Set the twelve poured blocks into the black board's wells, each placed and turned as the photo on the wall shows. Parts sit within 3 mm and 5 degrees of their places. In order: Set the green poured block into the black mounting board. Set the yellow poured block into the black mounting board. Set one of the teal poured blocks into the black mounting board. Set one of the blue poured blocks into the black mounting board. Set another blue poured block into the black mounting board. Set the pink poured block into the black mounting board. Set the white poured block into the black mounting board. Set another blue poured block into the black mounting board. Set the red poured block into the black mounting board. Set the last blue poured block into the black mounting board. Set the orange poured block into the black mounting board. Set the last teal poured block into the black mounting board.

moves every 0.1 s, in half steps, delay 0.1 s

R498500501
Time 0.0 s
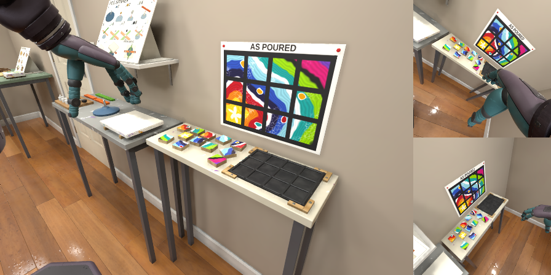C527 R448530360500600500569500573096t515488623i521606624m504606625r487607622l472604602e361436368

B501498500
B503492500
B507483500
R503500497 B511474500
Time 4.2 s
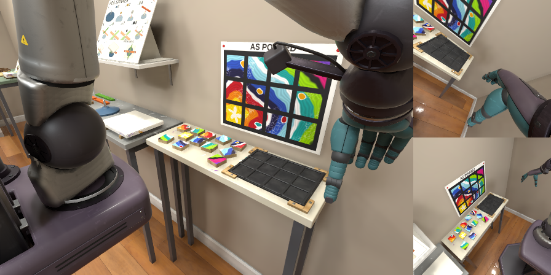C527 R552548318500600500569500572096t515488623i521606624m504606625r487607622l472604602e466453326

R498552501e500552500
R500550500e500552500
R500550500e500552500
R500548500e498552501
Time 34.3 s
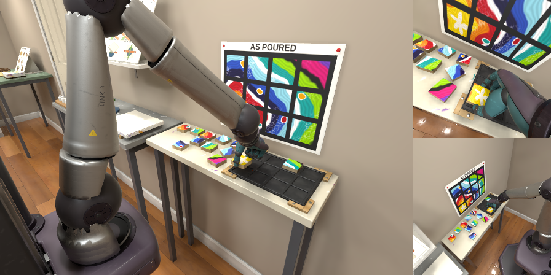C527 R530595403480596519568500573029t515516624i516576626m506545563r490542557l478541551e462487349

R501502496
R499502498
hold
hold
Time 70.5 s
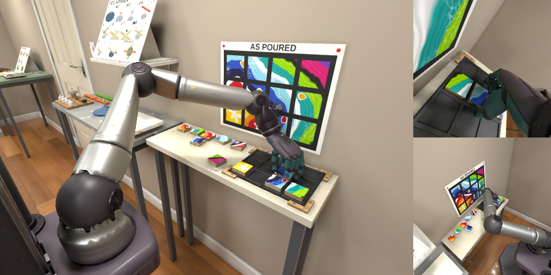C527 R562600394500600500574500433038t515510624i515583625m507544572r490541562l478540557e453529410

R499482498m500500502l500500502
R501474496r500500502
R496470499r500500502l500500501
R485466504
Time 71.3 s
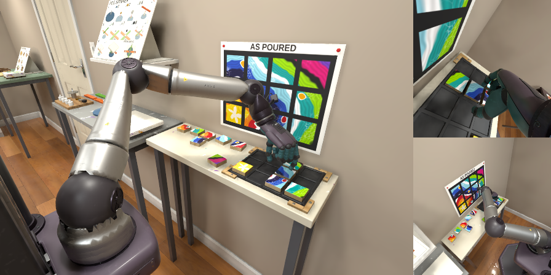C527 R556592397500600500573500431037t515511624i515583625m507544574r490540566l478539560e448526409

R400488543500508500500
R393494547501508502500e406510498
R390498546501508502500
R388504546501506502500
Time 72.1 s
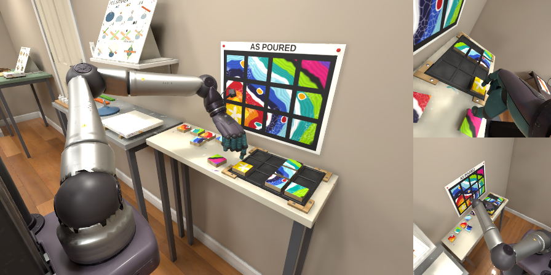C527 R520592413501600500566500425037t515511624i515583625m507544574r490540566l478539560e417528406

R439522526501506502500
R456520519
R472516510501504502500
R485508504
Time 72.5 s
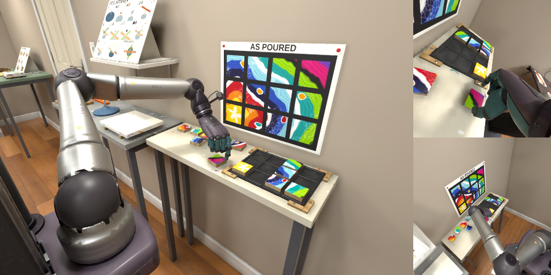C527 R510595418500600500564500423037t515511624i515583625m507544574r490540566l478539560e409531405

R492504502
R496502499500500500500e495510504
R498502499
hold
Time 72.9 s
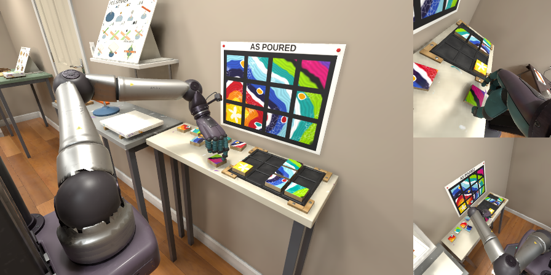C527 R508596418500600500563500422037t515511624i515583625m507544574r490540566l478539560e408532405

R501500498
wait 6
R501500496
hold
hold
R501498498
hold
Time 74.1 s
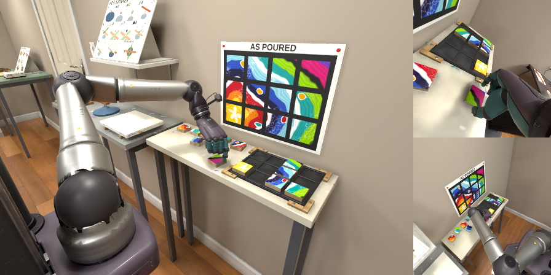C527 R509597418500600500563500422037t515511624i515583625m507544574r490540566l478539560e407533405

hold
R499510498
R499520498
R499524498
R499522498
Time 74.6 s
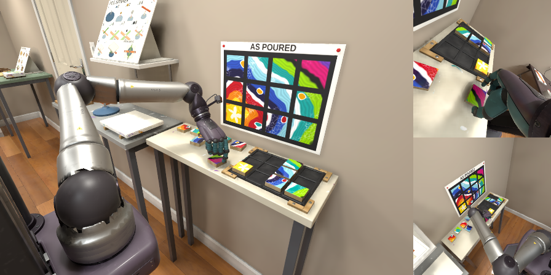C527 R509599418500600500563500422037t515511624i515583625m507544574r490540566l478539560e407534406

hold
R501506498
hold
hold
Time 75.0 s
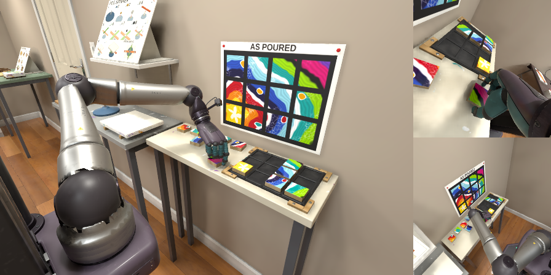C527 R509601418500600500563500422037t515511624i515583625m507544574r490540566l478539560e407535406

hold
Rt500505500i500495500
hold
Ri500495500
Rt499504500i500495500
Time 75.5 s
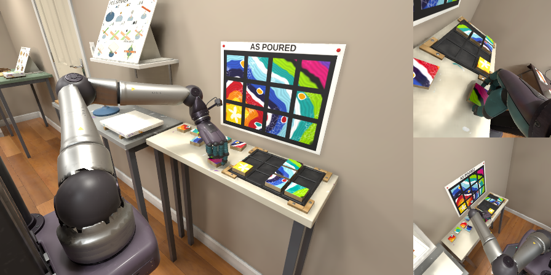C527 R509601418500600500563500422030t515515624i515578625m507544574r490540566l478539560e408535406

Rt499501500i500498500
Rt501506499i501494499m500500499r500500499l501500499
Rt501512498i501489498m500500497r500500497l501500497
Rt501513498i501488498
R499498498t501514498i501487498m500500497r500500497l501500497
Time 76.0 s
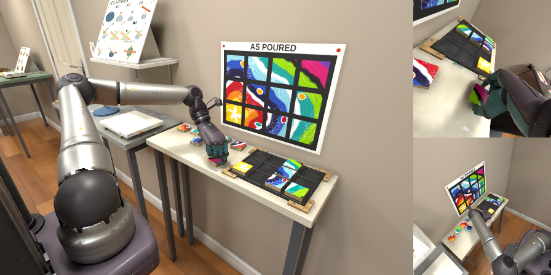C527 R509601418500600500563500422029t515516624i515576625m507544572r490540564l479539558e408535406

R499492498m500500497r500500497
R499484498m500500497l501500498
R499474498m500500497r500500497l500500498
R501468498500498500500
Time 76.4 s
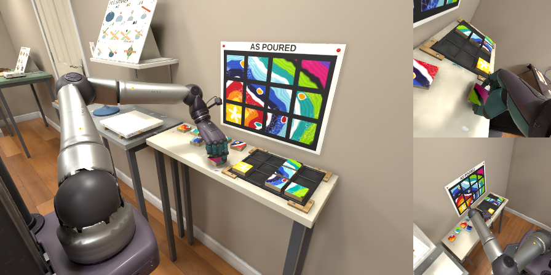C527 R509599418500600500563500422028t515516624i515576625m507544568r490540560l479539555e408534406

R511464495500490500500m500500497r500501497l500500498
R524462489500478500500
R545464483500462500500m500500497r500501498l500501498
R564468476502450499500
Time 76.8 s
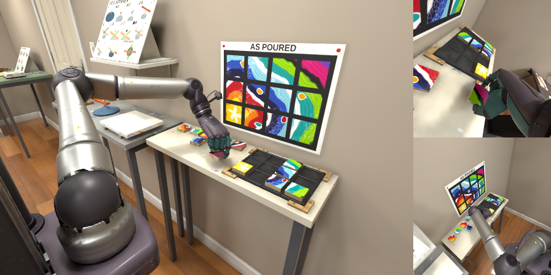C527 R512593417500600500571500430028t515516624i515576625m507544564r490541557l479540552e409529403

R583476470502440499500
R596484466500434500500m500501499r500501499l500501499
R607490465499430498500
R612496462499428498500
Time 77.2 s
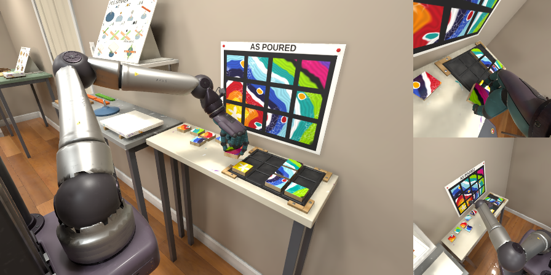C527 R525590413499600500590501456029t515516624i515576625m507544563r490541556l478541551e415520400

R614498461501428498500r499502499l500501500
R616498461502428499500
R614498461502430499500e647422412
R612496462503430497500e646442413
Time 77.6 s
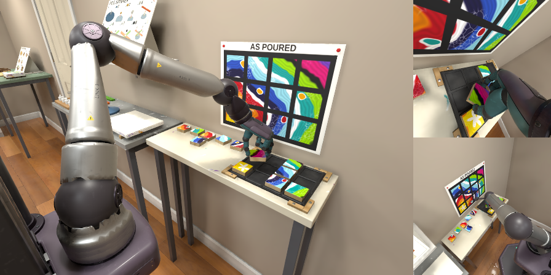C527 R547591406498600499600502502029t515516624i515576625m507545563r490543556l478542551e442501386

R610496464503432497500e641464418
R610498462503432497500e639482425
R610502464501432498500e638500429
R607506465503432497500e635514432
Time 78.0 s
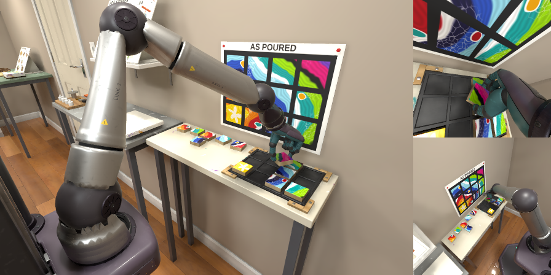C527 R565591401499600499591502541029t515516624i515576625m507545563r490543556l478542551e466497374

R593510469503438497500
R580512473504446499500
R559514479504458499500
R541514484504470499500
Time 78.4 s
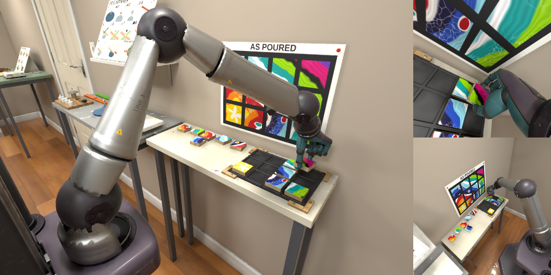C527 R580593396500600499573501568029t515516624i515576625m507545563r490543556l478542551e484501366

R524510491504482499500
R513504494502490499500
R506502498
R500502500
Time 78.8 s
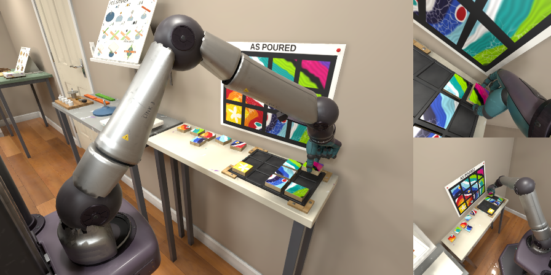C527 R583594395500600500567500574029t515516624i515576625m507545563r490543556l478542551e489503364

hold
R498502499
hold
hold
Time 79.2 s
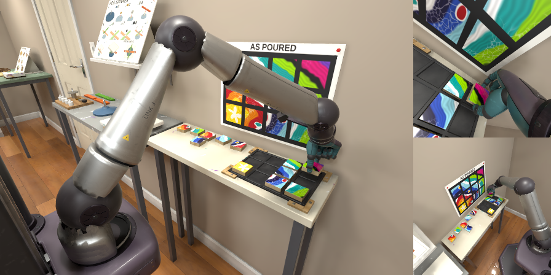C527 R583595395500600500567500574029t515516624i515576625m507545563r490543556l478542551e489503364

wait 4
R498498501
hold
hold
R498498499
hold
hold
R499508498
R500518500
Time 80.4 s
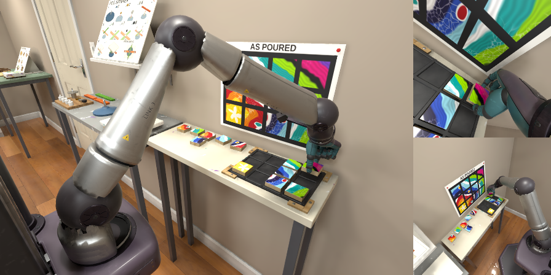C527 R583595395500600500567500574029t515516624i515576625m507545563r490543556l478542551e489503364

R499522498
R498518499
R498512499
R498508501
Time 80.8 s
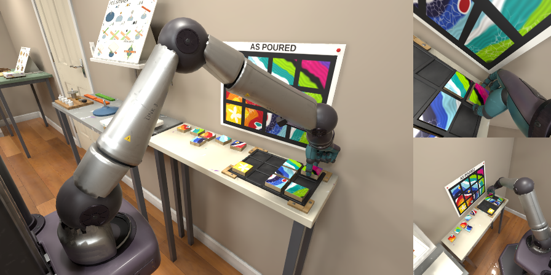C527 R583599395500600500567500574029t515516624i515576625m507545563r490543556l478542551e490504364

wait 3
Rt500510499i501490499
Rt500503500i500497500
Rt500499500i500501500
Rt500497500i500503500
Rt500496500i500504500
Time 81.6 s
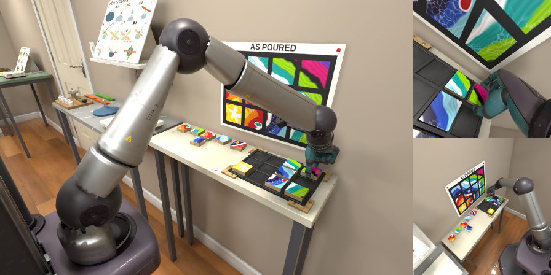C527 R583600395500600500567500574031t515515624i515578625m507545563r490543556l478542551e491505364

hold
Ri500502500m500499504r500499502l500499501
Rt500499500m500498507r500498506l501498505
Ri500501500m500498507r500499504l501499503
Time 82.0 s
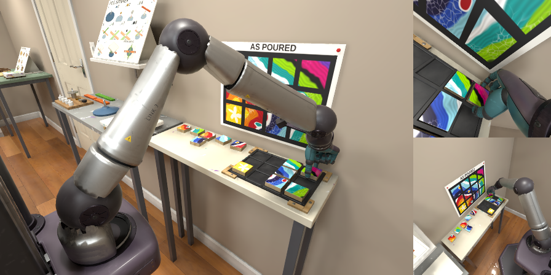C527 R583599395500600500567500574036t515512624i515581625m507544565r490542557l478541552e491505364

R498492499m500500506r501497504l501499505
R498486499m500501505r501498504l501499504
R499478498
R498472499500498500500r500500502l500500502
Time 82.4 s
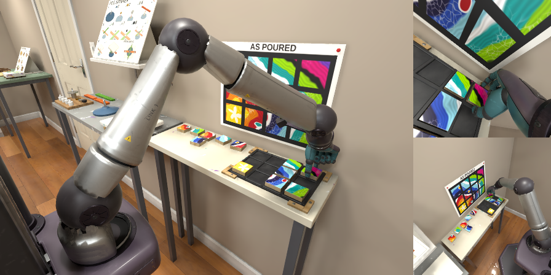C527 R583599395500600500567500574036t515511624i515582625m507543572r491539562l479540557e490504364

R489468505498488499500r499500502l500500501
R475466513497478497500r499501501
R459470531496466493500r500501501
R444474543495460491500r500501501
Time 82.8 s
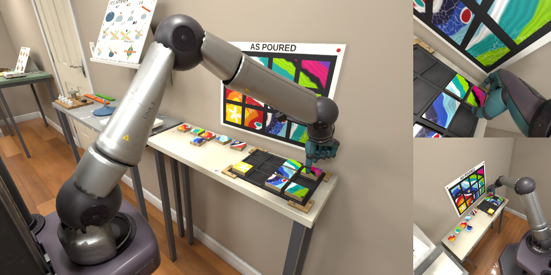C527 R581593397501600499561500579036t515511624i515582625m507544574r490540565l479539559e487502363

R428480560495454491500
R418486569495452491500e461478503
R409492576495452489500
R406496579495452489500
